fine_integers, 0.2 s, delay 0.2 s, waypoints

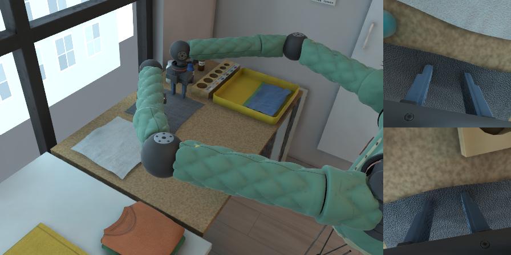R 932 -200 797, 0 0 -100, -100 -2 0, 41. L 927 7 797, 0 0 -100, 100 1 0, 42. Base. Camera 225 941 1661, 38 -69 -62, -85 -52 6
93160,-19988,79668,22371,-22000,10,4133,92665,654,79715,-22048,-22378,76,4227,0,0,0

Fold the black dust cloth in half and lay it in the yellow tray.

93056,-19818,78868,22488,-21983,-85,4133,92665,654,78915,-22127,-22453,-89,4227,-56,10,1
